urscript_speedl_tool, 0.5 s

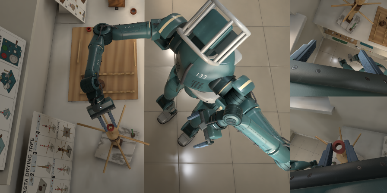R -143 1214 320, 36 64 -68, -88 0 -47, 31. L 209 1140 278, -52 85 -9, -15 1 99, 110. Base. Camera 1614, 1 94 35, 100 -1 0

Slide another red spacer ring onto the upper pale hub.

speedl(in_tool([-0.040, 0.003, 0.028, 0.01, 0.00, 0.02]), a=5) # right
rq_move(255) # right
speedl(in_tool([0.000, 0.000, 0.000, 0.00, 0.00, 0.00]), a=5) # left
rq_move(0) # left
set_base([0.000, 0.000, 0.000])
